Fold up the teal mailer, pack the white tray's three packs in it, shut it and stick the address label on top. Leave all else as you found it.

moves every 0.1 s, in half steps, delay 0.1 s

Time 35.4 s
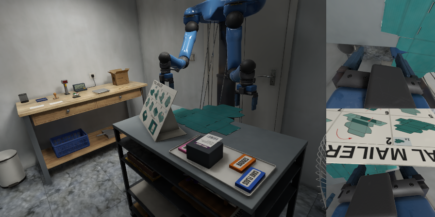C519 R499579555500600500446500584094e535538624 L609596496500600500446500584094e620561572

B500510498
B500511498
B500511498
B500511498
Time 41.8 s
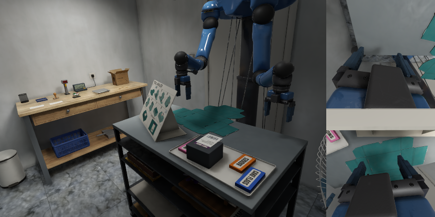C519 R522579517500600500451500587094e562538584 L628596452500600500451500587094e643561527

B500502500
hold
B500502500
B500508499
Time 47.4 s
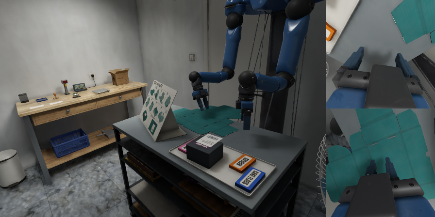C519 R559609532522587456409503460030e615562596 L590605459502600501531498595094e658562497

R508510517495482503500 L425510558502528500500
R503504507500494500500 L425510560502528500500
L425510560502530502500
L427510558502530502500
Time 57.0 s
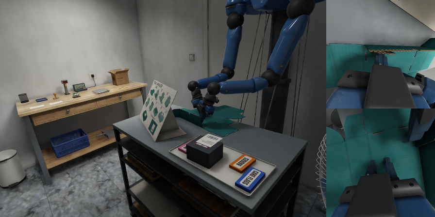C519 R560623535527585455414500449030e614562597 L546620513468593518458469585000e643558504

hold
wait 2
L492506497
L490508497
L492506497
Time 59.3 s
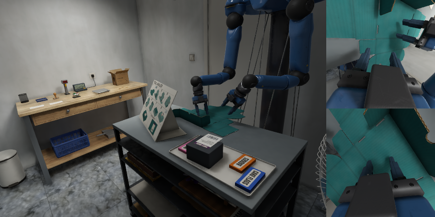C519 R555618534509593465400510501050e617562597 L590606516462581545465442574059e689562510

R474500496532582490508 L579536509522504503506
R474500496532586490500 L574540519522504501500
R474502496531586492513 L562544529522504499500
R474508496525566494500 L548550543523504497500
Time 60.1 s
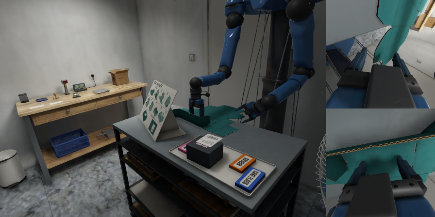C519 R543622533500600500449500586090e604558584 L614623530463558572470419550075e702557519

R496532501 L485500532509500505488
R500532502 L490498515504500503500
hold
hold
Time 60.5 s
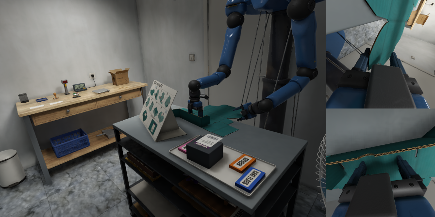C519 R542625532499600500449500586090e602557582 L612624538461550577475413543060e701558515

L492502497500500500460
L494500497500500500460
L494500499500500498460
L494500499500500498468
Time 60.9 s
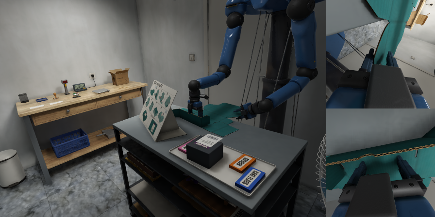C519 R542625532500600500449500586090e602557583 L612624538460550577475413543032e702558515

hold
hold
hold
hold
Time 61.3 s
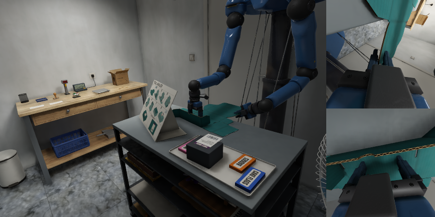C519 R542625532500600500449500586090e602557583 L612624538461550577474413543019e702558515

hold
hold
L493520495487500520500
L489536494474500541500
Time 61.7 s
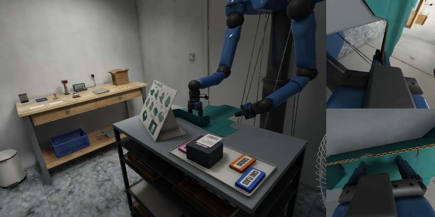C519 R542625532500600500450500586090e602557582 L612624538459550577477413544006e701558515

L487538494471500546500
L487530492474500541500
L489502494485498518500
L491470495501498492500
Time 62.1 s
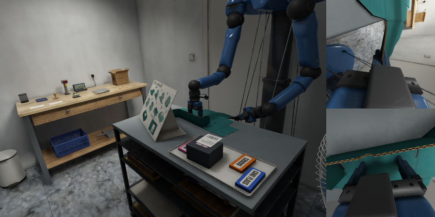C519 R542625532500600500450500586090e602557582 L611631538445548568503419559007e705557514

L489442494516500474500
L485428494526500461500
L475424490529498456500
L467424487529498456500
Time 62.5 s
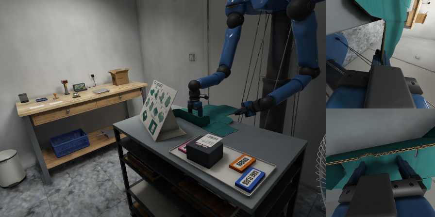C519 R541625532500600500450500587090e602557582 L611619537457551575481414548007e705556516

L460426482529500456500
L454430479529500456500
L447436474526500459500
L440444471524500463500
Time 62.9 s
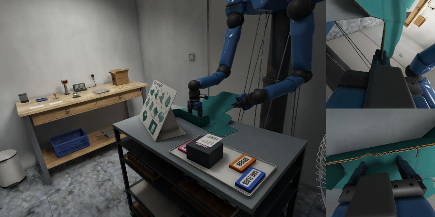C519 R541625532499600500450500587089e602557582 L605603534475546585450419529008e693560514

R505532505 L430460466516498472500
L425476463510498483500
L419502458
L415526455500500500500
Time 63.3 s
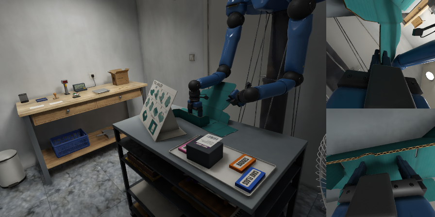C519 R541625532499600499451500587089e602557582 L594594527483539591434427519012e676563507

L423542459500500500500
L438546469
L460544480
L479536491
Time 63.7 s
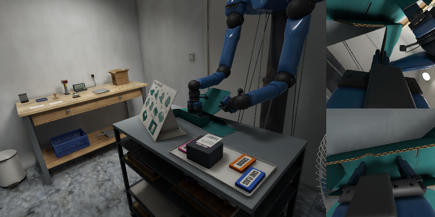C519 R541625532500600500451500587089e602557583 L579600519481538590435426518007e662562500

L501514504496504499500
L522496517493504503500
L542486528491502509500
L559486539488502514500
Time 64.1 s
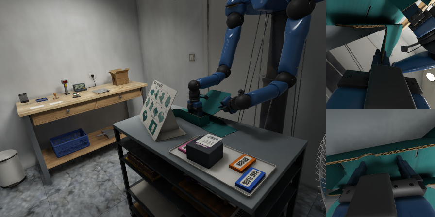C519 R541625532500600500451500587089e602557582 L582600520479541589440423521007e662563500

L566500544485502522500
L564514544482502526500
L548520533485502522500
L529516522489500519500
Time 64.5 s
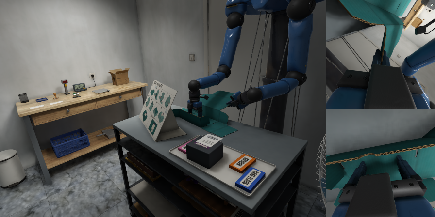C519 R541625532499600500450500587089e602557582 L596601529472547584454417532007e683562510

L514508512494500511500
hold
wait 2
L496502499500500500500
hold
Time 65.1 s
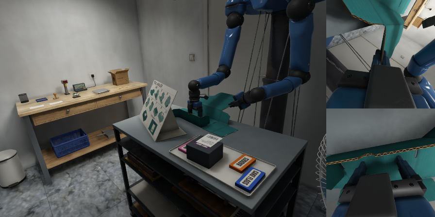C519 R541625532500600500450500586089e602557583 L599603531469549582459416535007e690561512

hold
L496500499
L494502499
hold
hold
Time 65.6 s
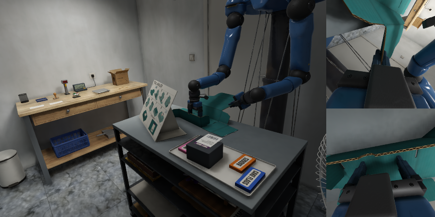C519 R541625532500600500450500586089e602557583 L599603531469549581459416535007e690561512

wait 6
L494502499500500500523
hold
hold
hold
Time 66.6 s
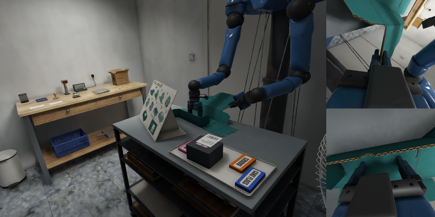C519 R541625532500600500450500586089e602557583 L599603531468549581459416535019e690561512

hold
hold
L497496492
L506484475502502502500
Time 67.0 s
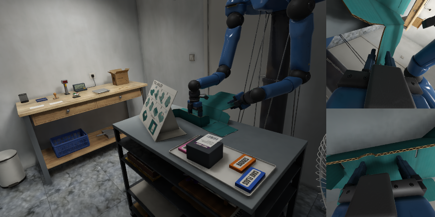C519 R541625532500600500450500586089e602557583 L599603531469549581459416535030e690561512

L513474455500502502504
L517470438498502502500
L515486427489500505488
L506528432472498510500
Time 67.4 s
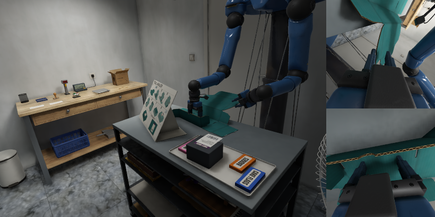C519 R541625532500600500450500586089e602557583 L603597520468549581462415537031e689561515

L498566443457498516466
L493586452449496519500
L482586473451496515500
L466572511461496504500
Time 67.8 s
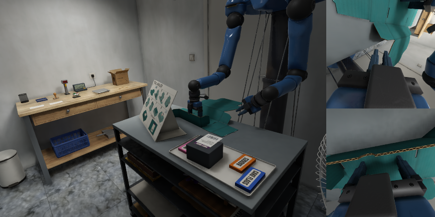C519 R541625532500600500450500586089e602557583 L604611509459568561470427561008e690560519

L447552533470496496500
L431532528479498491500
L422518507482498487500
L424508483482496483500
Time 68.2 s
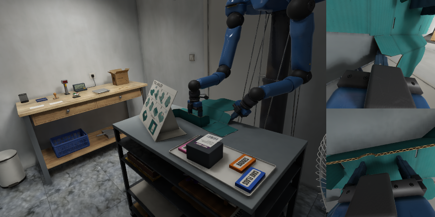C519 R541625532499600500450500586089e602557582 L593621514461580545467442574000e692561512

L417512474483496479500
L411518487482498471500
L417504502482498471500
L430500526487498476500
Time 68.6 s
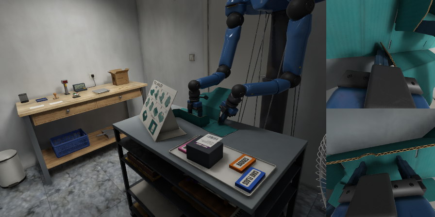C519 R541625532500600500450500586089e602557583 L576621511474591533457459581000e673563505

L447498547494498483500
L471500559497498492500
L490502557501500496500
L502502545
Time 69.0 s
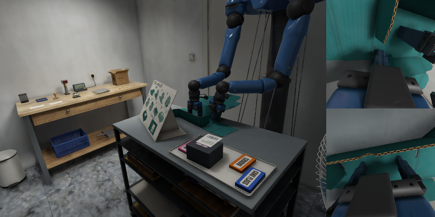C519 R541625532500600500450500586089e602557583 L568621521484595527452468582000e656562505

L502502527
L501504510
hold
hold
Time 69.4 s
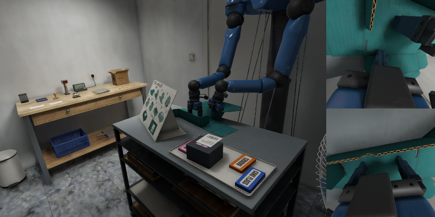C519 R541625532500600500450500586089e602557583 L568621526484595528453468582000e657562506

L489486490500500500500
L482466481498500500510
L482442471493500503500
L489424462489500505521
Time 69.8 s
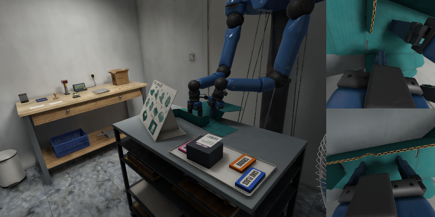C519 R541625532500600500450500586089e602557583 L567616524483595527453468582000e656562506

L498426455485500504500
R506528503500498498495 L503440450484498500533
R503510505500498500500 L505472434480498495500
R499488508500498502484 L507504420477498491540
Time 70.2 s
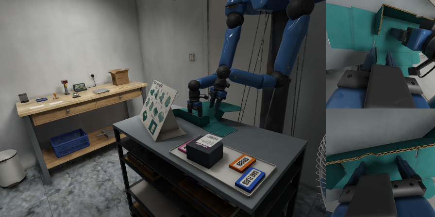C519 R541625532499600500450500586089e602557583 L568600514481597516453477585042e656562505

R492450511497500504500 L513524413476498486500
R488414510497500506473 L518538416476498486524
R486402512497494508500 L517556436481498491500
R482400512499486510495 L514574460489498494504
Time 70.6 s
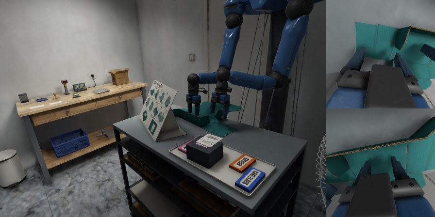C519 R539612534496600498449500586061e604558585 L570607495490599498450496587085e655562504

R471402508500472514500 L509582477
R457406506501458518496 L506580487
R449404503505446523500 L503564494
R445404502504440527495 L500544500
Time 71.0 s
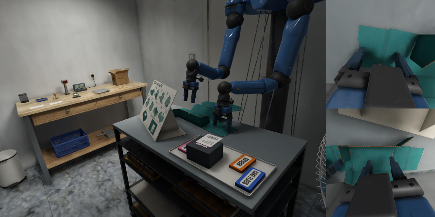C519 R532590536485599496430492571052e602558584 L572624490492600495450500586090e656562503

R443402502504436527500 L500532500
R439408499506436527497 L500532500
R430418492510438528500
R423428487514438526500
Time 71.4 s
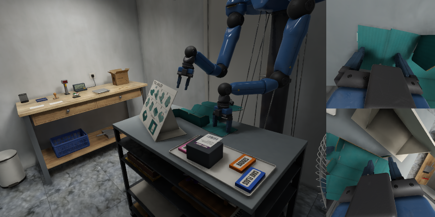C519 R520568537468594487409472530044e596555582 L572624490491599495450500586089e655561503

R418440482520440527500
R416452480522444527500
R430466482521454521500
R448478484516466516500
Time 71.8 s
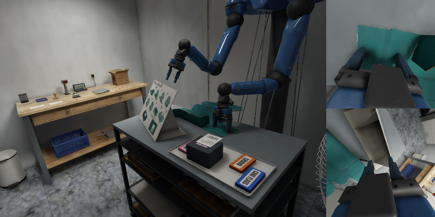C519 R503555534455588484413453484044e586549578 L572624490492600495450500586089e655562503

R467492489507482509500
hold
hold
R494504497
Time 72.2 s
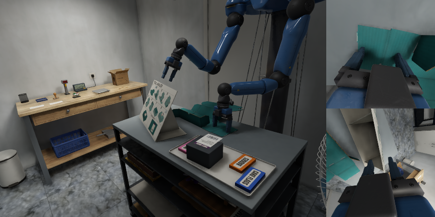C519 R499553533452586483419450471044e583547576 L572624490492600495450500586089e655562503

hold
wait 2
R489506494
R487508494
hold
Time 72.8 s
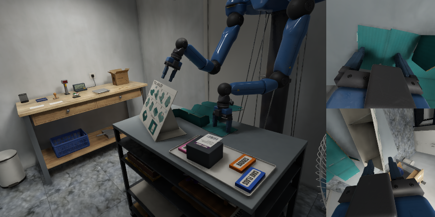C519 R498553532452586483419449472044e583547576 L572624490492600495450500586089e655562503

hold
R489514494502500500497
R481526491
R473536490500500498500
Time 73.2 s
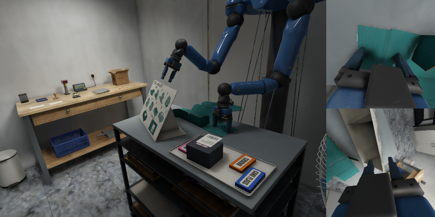C519 R497555532452586484419449471042e582547576 L572624490492600495450500586089e655562503

R469544489500500498487
R467548489
R467546489500500500496
R473538490
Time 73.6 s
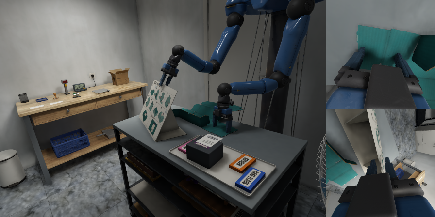C519 R492564530453587484418450471024e582546576 L572624490492600495450500586089e655562503

R479528493
R487518494
hold
hold
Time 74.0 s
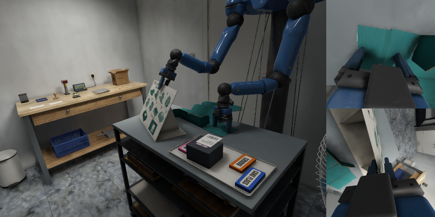C519 R489568529453586484418450471024e581545576 L572624490492600495450500586089e655562503

R494504497500500500476
hold
hold
hold
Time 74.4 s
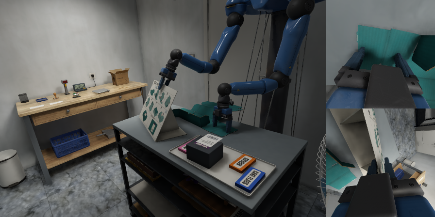C519 R489568529452586483419449471023e581546576 L572624490492600495450500586089e655562503

hold
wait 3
R494500497
R490492497500498500500
R485482492500496500500
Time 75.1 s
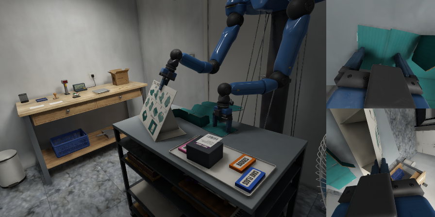C519 R489568529453587483418450471007e581546576 L572624490492600495450500586089e655562503

R472486486500488500500
R457496478500480500500
R449502474500476500500
R449502476500474502500
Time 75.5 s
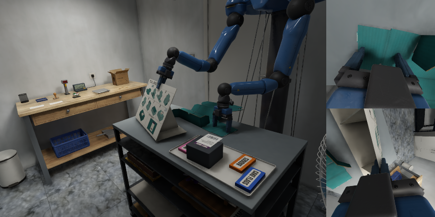C519 R486565528454587480420450466007e576542575 L572624490492600495450500586089e655562503

R449502476500474502500
R451502475500476500500
R460504480500482500500
R474510486500490502500
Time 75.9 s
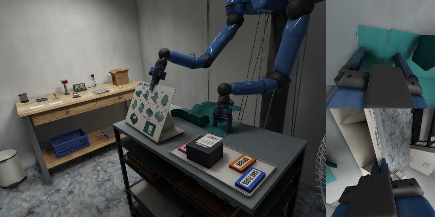C519 R474565522460587470430450449007e567533573 L572624490492600495450500586089e655562503

R485516492500496502500
R492518497500498500500
R494512497
R494506497
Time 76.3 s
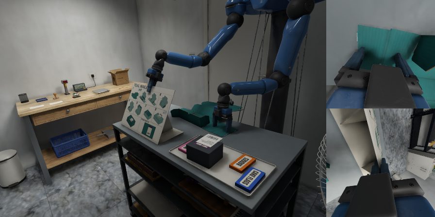C519 R471568520461587468433450445007e564530573 L572624490492600495450500586089e655562503

hold
hold
R494506497500500500533
hold
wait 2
